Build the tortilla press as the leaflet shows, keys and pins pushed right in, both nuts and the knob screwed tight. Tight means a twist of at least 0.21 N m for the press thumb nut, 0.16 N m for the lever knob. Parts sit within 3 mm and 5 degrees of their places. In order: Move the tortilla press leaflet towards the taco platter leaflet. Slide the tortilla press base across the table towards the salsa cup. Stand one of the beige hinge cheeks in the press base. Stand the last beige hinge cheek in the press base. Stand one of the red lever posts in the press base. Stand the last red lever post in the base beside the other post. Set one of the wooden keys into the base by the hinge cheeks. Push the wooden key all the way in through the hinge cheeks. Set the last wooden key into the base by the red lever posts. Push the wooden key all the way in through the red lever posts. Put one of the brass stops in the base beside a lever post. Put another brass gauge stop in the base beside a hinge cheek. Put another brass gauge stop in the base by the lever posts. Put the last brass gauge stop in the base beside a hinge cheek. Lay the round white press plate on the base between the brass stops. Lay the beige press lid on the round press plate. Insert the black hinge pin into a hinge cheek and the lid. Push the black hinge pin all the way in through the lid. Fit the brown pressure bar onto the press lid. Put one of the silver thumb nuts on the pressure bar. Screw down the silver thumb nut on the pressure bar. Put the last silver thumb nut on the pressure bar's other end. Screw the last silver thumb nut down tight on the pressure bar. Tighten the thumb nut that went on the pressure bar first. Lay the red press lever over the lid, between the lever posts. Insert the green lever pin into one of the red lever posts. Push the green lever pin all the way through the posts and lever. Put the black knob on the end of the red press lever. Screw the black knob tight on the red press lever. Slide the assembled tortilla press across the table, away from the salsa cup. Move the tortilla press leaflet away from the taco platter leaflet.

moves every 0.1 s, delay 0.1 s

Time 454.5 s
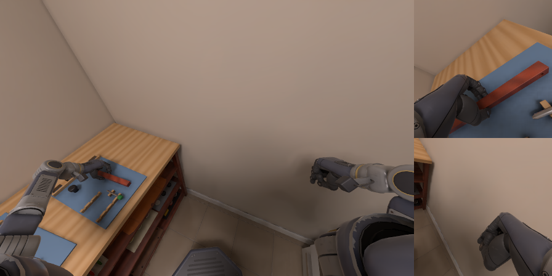C546 R594611307500600499489501599000t521544580i517548624m506544575r490540566l478538559e603619234 L365669341500600499471499404019t515471624i524437625m506436625r490459558l479460553e390603251

L501474499r499499499l500499499
L501470499
L501469499
L500468500r500498499l500499499e492486496
L500468499
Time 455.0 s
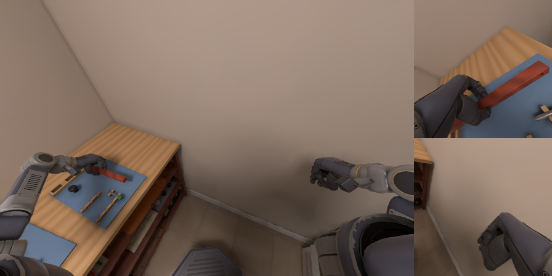C546 R594611307500600499489501599000t521544580i517548624m506544575r490540566l478538559e602619234 L365655341500600499471499404019t515471624i524437625m506436625r490458556l478459551e386598248

L501469499
L501469499
L500469499
L500469500
L501471500e494485500
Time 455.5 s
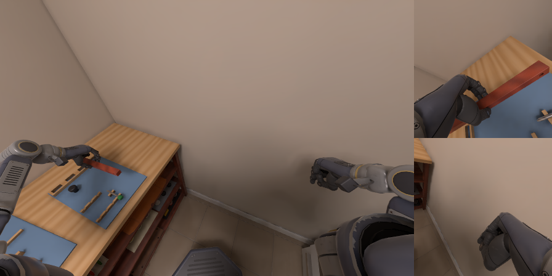C546 R594611307500600499489501599000t521544580i517548624m506544575r490540566l478538559e602620234 L365638341500600499471499404019t515471624i524437625m506436625r490457556l478458551e383592246

L501476499
L500483499
L501490499
hold
hold
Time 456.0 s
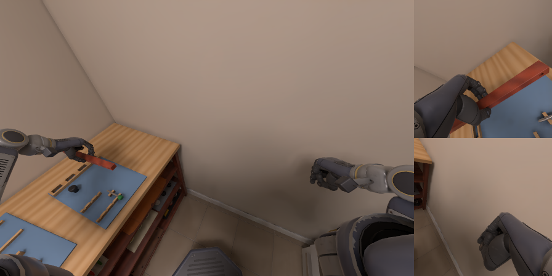C546 R594611307500600499489501599000t521544580i517548624m506544575r490540566l478538559e602620234 L365629341500600499471499404019t515471624i524437625m506436625r490457556l478458551e382588246

hold
B500500502
B500501508
B501503517
B501504527
B501505535
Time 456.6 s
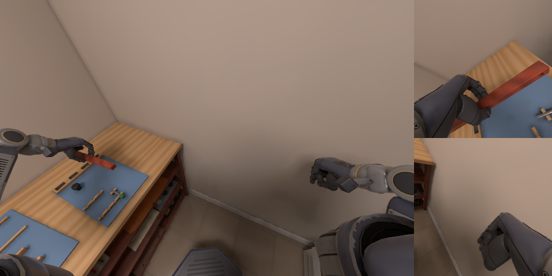C546 R594611307500600499489501599000t521544580i517548624m506544575r490540566l478538559e601620236 L365629341500600499471499404019t515471624i524437625m506436625r490457556l478458551e380588245

B502507543
B502508551
B502509558
B502509564
B502510569
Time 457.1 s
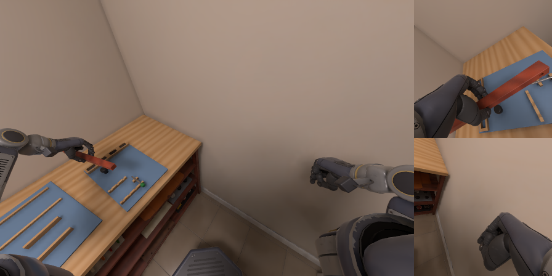C546 R594611307500600499489501599000t521544580i517548624m506544575r490540566l478538559e601620237 L365629341500600499471499404019t515471624i524437625m506436625r490457556l478458551e380588243

B502511574
B503512577
B503512579
B502512580
B502512581
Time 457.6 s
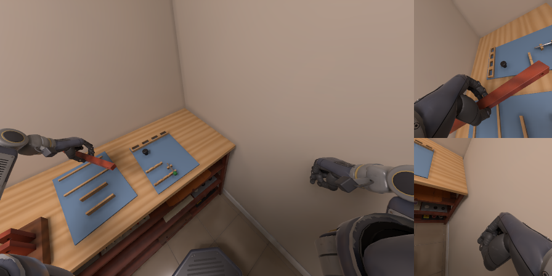C546 R594611307500600499489501599000t521544580i517548624m506544575r490540566l478538559e601620237 L365629341500600499471499404019t515471624i524437625m506436625r490457556l478458551e380588242

B503512580
B503512578
B502511575
B502510571
B502510566
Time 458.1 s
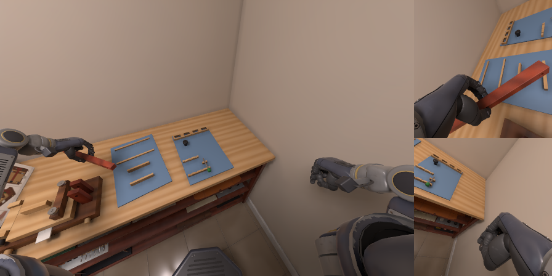C546 R594611307500600499489501599000t521544580i517548624m506544575r490540566l478538559e602620237 L365629341500600499470499404019t515471624i524437625m506436625r490457556l478458551e381588243

B502509560
B502508554
B502507546
B502506538
B501504530
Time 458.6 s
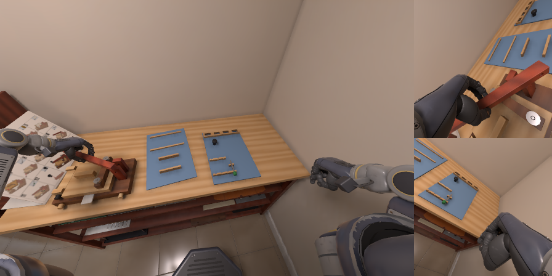C546 R594611307500600499489501599000t521544580i517548624m506544575r490540566l478538559e602620236 L365629341500600499471500404019t515471624i524437625m506436625r490457556l478458551e381588245

B501503522
B500502512
hold
hold
hold
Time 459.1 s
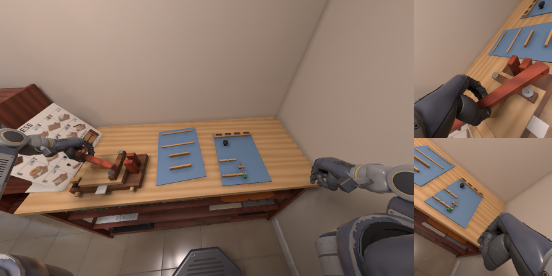C546 R594611307500600499489501599000t521544580i517548624m506544575r490540566l478538559e602620234 L365629341500600499470500404019t515471624i524437625m506436625r490457556l478458551e382588246

hold
hold
hold
L494499504500498500500
L488500509500495500500
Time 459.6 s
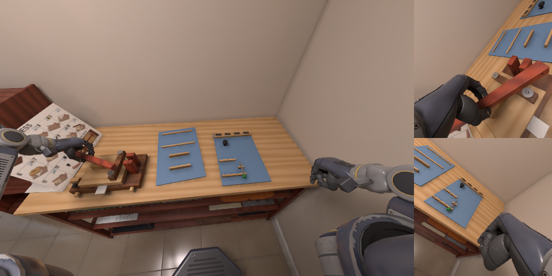C546 R594611307500600499489501599000t521544580i517548624m506544575r490540566l478538559e602620234 L364629342500600499472499404019t515471624i524437625m506436625r490457556l478458551e382588247

L484506513501492500500
L482513515501489501500
L485519511500489501500
L491522506500490500500
L497520502501493500500
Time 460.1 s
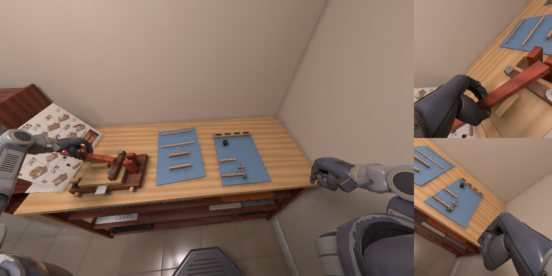C546 R594611307500600499489501599000t521544580i517548624m506544575r490540566l478538559e602620234 L355638348500600499489499401019t515471624i524437625m506436625r490457556l478458551e384589254

L500514500501496501500
hold
L501500499500499500500
L501499499
hold
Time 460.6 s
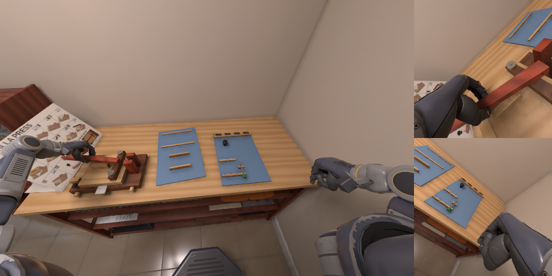C546 R594611307500600499489501599000t521544580i517548624m506544575r490540566l478538559e602620234 L355642349500600500493500400019t515471624i524437625m506436625r490457556l478458551e384591253

L502500499
L506504503
L511507507499501500500
L514507507e502500506
L513504505e500499503
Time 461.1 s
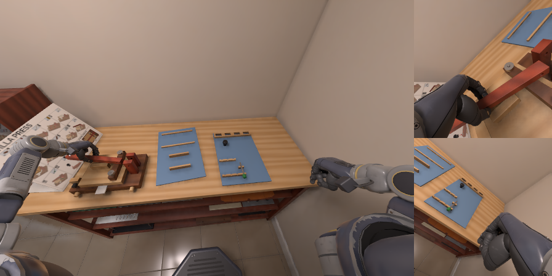C546 R594611307500600499489501599000t521544580i517548624m506544575r490540566l478538559e602620234 L359645351500600499492499400019t515471624i524437625m506436625r490457556l478458551e385592255

L509501503
L506499502
L504499498500498500500
L504499494500495500500
L505499491500493500500
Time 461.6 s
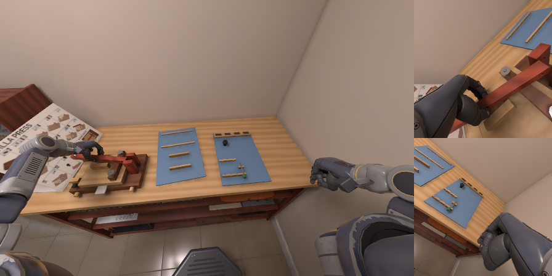C546 R594611307500600499489501599000t521544580i517548624m506544575r490540566l478538559e602620234 L362645351500600499496499400019t515471624i524437625m506436625r490457556l478458551e385593253

L506498490500492500500
L507499489500492500500
L508499489500493500500t503483495m499509496
L509499490500494500500
L510499491500494500500
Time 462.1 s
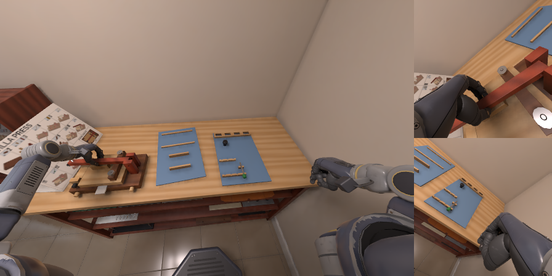C546 R594611307500600499489501599000t521544580i517548624m506544575r490540566l478538559e602620234 L366645347500600499510499400019t516471624i524437625m506437625r490457556l478458551e385595246

L512500495
L512500499
L509501500
L504503499
hold
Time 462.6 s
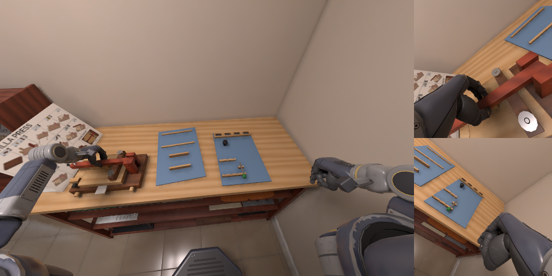C546 R594611307500600499489501599000t521544580i517548624m506544575r490540566l478538559e602620234 L370646346500600499513499401019t516471624i524437625m506437625r490457556l478458551e385597244

L500500499
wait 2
L500499499
L500499500500501500500
hold
L500501500500501500500t501487496i499506498m500506497e499497500
Lt500496499i500502499m500502499
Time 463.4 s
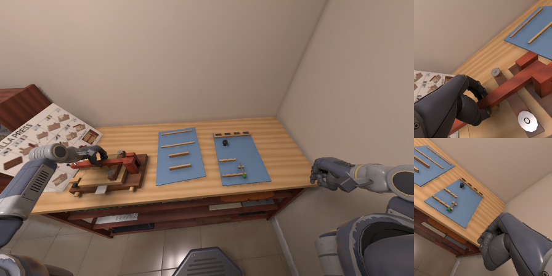C546 R594611307500600499489501599000t521544580i517548624m506544575r490540566l478538559e602620234 L370646346500600499512499401019t516471624i524437625m506437625r490457556l478458551e385597244

Lt500501500i500499500m500499500
Lt500502500i500498500m500498500
Lt500503500i500497500m500497500
Lt500503500i500496500m500496500
hold
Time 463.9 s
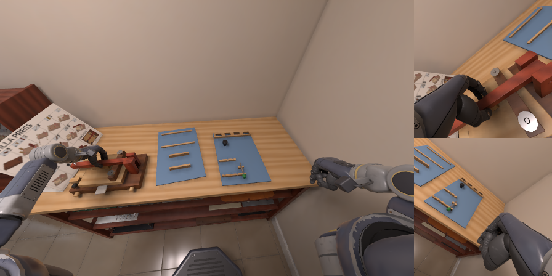C546 R594611307500600499489501599000t521544580i517548624m506544575r490540566l478538559e602620234 L370647346500600499511499401025t516474624i524434625m506434625r490457556l478458551e385596244

Lr500501502l500501501
Lm500499500r500502506l501503503
L501499499r500501504l501502506
Lr500503504l500501503
Li500499500r500502504l500500502
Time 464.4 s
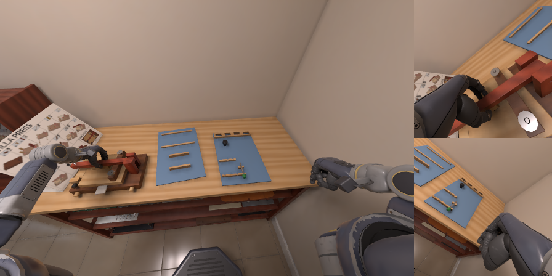C546 R594611307500600499489501599000t521544580i517548624m506544575r490540566l478538559e602620234 L370647346500600499511499401029t516476624i524431625m506431625r490458560l479460555e385596244

Lt499500500l500500502
L501497499t499495500i500503500m500503500r500499504l501501504
L502489499i500504500m500504500
L506479499501501501500t500495500i500504500
L520477499502505501500t501500500i500504501m500504501
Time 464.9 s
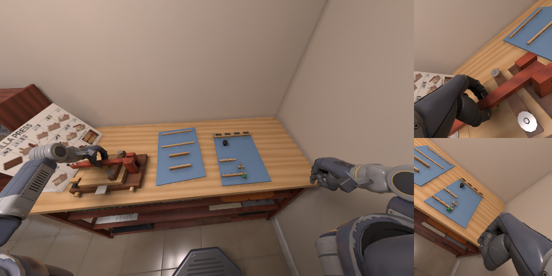C546 R594611307500600499489501599000t521544580i517548624m506544575r490540566l478538559e602620234 L371644346500600499511499401023t515472625i524434625m506434625r490460566l479461559e384595244

L537480499502509500500t501496499i500501500m500501500e498497497
L549482499502512500500t501489497i499504498m500504498r500500497l500499498e498497499
L556483499502514501500t500498499i500503499m500501499r500501500l500499500e500499502
L559487500502515501500t500495498i499505499m500504499r500500499l500500499e502502505
L560494500502515500500t501492498i499506499m500505499r500500497l500500498e503504508
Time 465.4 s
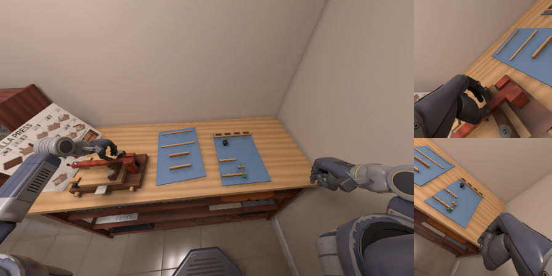C546 R594611307500600499489501599000t521544580i517548624m506544575r490540566l478538559e602620234 L394634347498600503491503400012t516466623i524439624m506438624r490460565l479461559e384594243

L560500499502515500500t501488496i499507498m500506498r500500497l501500497e504506510
L560504499503514500500t499506503i501496502m500497502r500500502l500500502e506507513
L560506500503514500500i501494502r500500502l500500502
L560506500503514500500r500500502
L560506499502514501500r500500501l500500501e510506522
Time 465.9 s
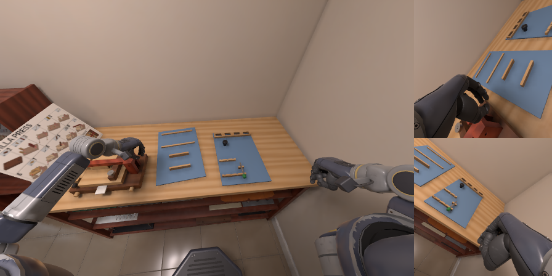C546 R594611307500600499489501599000t521544580i517548624m506544575r490540566l478538559e602620234 L427635348499600508464507407013t515467624i523439625m506438625r490460565l478461559e387598251

L559506499503514501500t500501500e510504524
L559507500503515500500e513505526
L559507500503515500500e516505528
L559506500503514500500e518504530
L559506499503514500500e520504531
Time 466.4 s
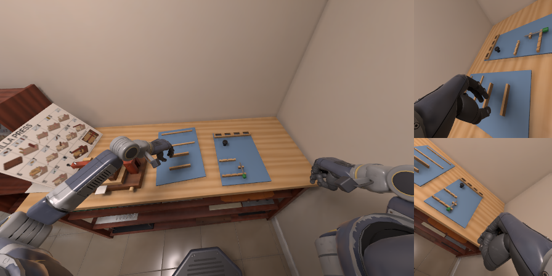C546 R594611307500600499489501599000t521544580i517548624m506544575r490540566l478538559e602620234 L460639349500599513440510421015t515468625i524438625m506438625r490460566l478461559e394601266

L559506499503514501500e523502532
L559506499503514501500e526501532
L559506500503514500500e529500532
L559506500503514500500e532499531
L558507500503514500500e535497530
